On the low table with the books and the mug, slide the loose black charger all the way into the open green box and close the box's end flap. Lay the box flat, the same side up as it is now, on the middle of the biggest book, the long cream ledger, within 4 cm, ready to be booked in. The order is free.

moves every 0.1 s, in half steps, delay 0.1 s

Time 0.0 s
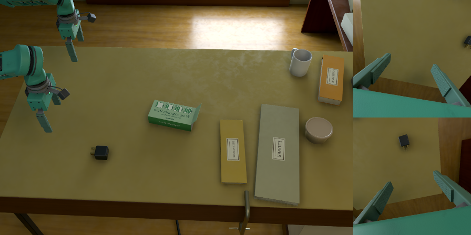C552 R391743442500600500493500400104e301703457 L399745525500600500493500400104e317703568

hold
B502501496
B509505487
B518510474
B526515461
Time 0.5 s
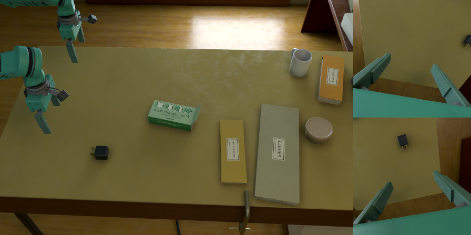C552 R391744441500600500491500400104e301703458 L401746523500600500491500400104e319703569

B534519450
B541523440
B545525433
B549527427
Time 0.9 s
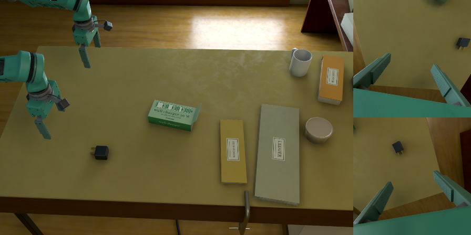C552 R394744435500600500475500403104e307703465 L417746514500600500475500403104e341703571

B551527424
B553527423
B552527424
B547525430
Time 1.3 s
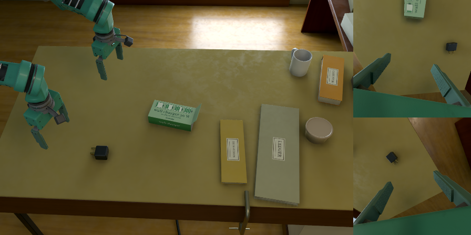C552 R397743423500600500451500413104e321703475 L439745494500600500451500413104e384703568

B542523437
B537520444
B530517455
B522513467
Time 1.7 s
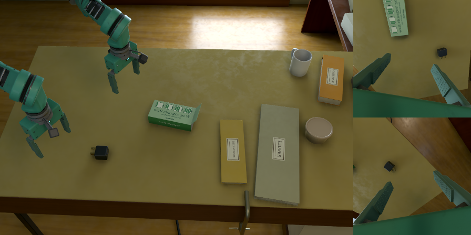C552 R397743416500600500439500421104e329703478 L449745480500600500439500421104e403703562

B514508479
B506504490
B503506491
B505513482
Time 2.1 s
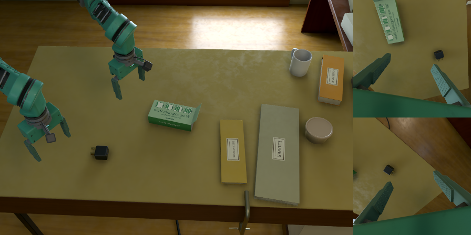C552 R396743413500600500434500425104e334703480 L452745474500600500434500425104e414703558

B510523468
B515532455
B519540444
B521545436
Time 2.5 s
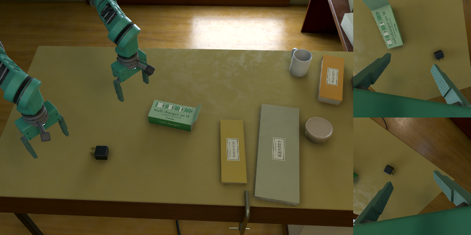C552 R394743415500600500427500432104e338703487 L456746470500600500427500432104e424703558

B524549429
B526551425
B526553423
B525552425
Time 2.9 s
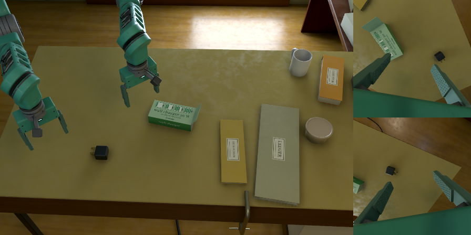C552 R392744421500600500414500449104e351703502 L464746461500600500414500449104e450703554

B524550428
B523546433
B520541440
B517535450
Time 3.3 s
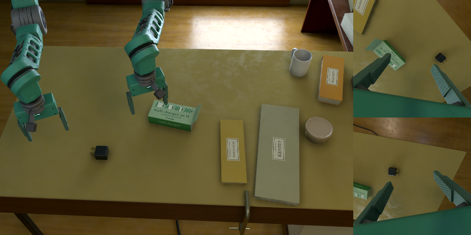C552 R391744426500600500405500468104e368703515 L470745451500600500405500468104e476703544

B512527461
B508518474
B504508487
hold
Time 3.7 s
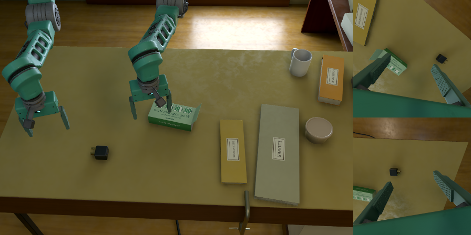C552 R391744429500600500402500478104e379703520 L472745445500600500402500478104e490703536

hold
hold
hold
hold
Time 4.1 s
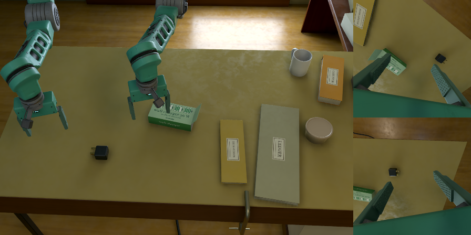C552 R390744429500600500402500478104e379703520 L471745445500600500402500479104e490703535

hold
hold
L498500500498504500467
L496500499498508500500
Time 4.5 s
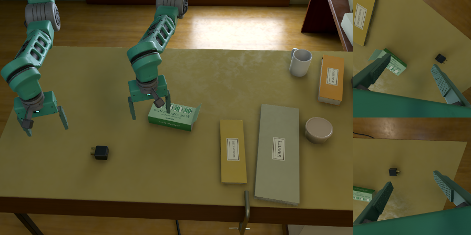C552 R390743429500600500402500478104e379703520 L471745445500600500402500479104e490703535

L488502498494518499500
L479504493488530498500
L470508492484544498500
L464512491482552501500
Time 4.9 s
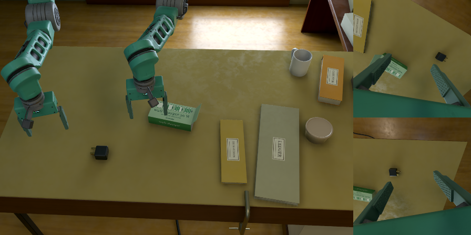C552 R390743429500600500402500479104e379703520 L468746444500600494400500493097e490704537

L460516492480556503500
L460520490479556505500
L458526492479558507500
L456530493479556509500
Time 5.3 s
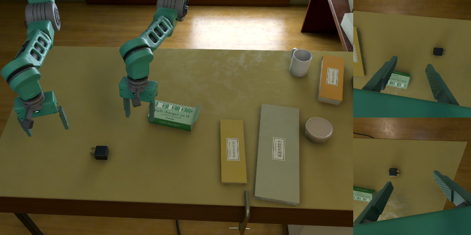C552 R390743429500600500402500479104e379703520 L461749442493598482405499531071e490710541

L455536495479556511500
L455540495481558511500
L453546497482558513500
L453548495484558517500
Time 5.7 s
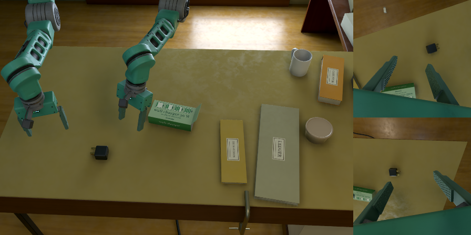C552 R390744429500600500402500479104e379703520 L451758441476594475427500568071e492715546

L453554499487558518500
L453558499487558518500
L452566503489558520500
L452570503491556522500
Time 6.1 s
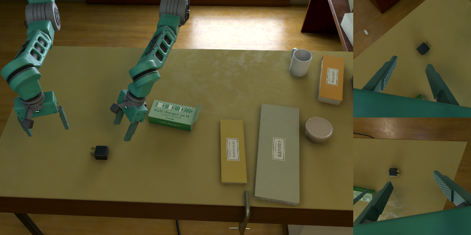C552 R390744429500600500402500479104e379703520 L441769441456588481459500591071e492719545

L454574505493556521500
L458574504495556521500
L463568508497550519500
L471558507498540516500
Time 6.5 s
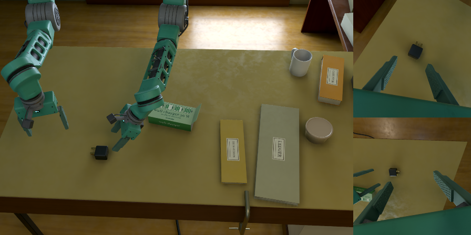C552 R390744429500600500402500479104e379703520 L434782442441581495491499600071e491720538

L481538505500526510500
L490522504499516506500
L496508501
hold
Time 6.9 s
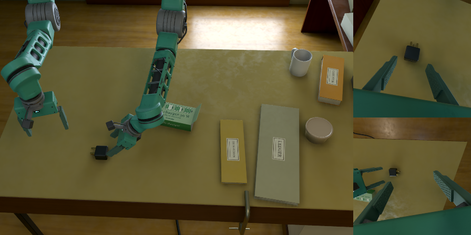C552 R390744429500600500402500478104e379703520 L430789443436576505508500600071e489721530

hold
L492512501
L480524501
L466540503
L458546502500502500500
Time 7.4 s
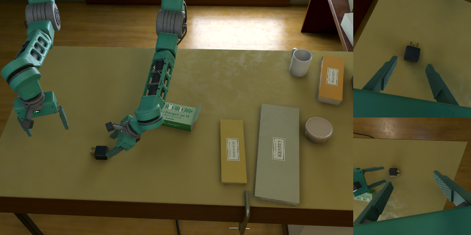C552 R390744429500600500402500479104e379703520 L429791443436576505508500600071e489721529

L458548504
L464544504
L474532502
L484520502
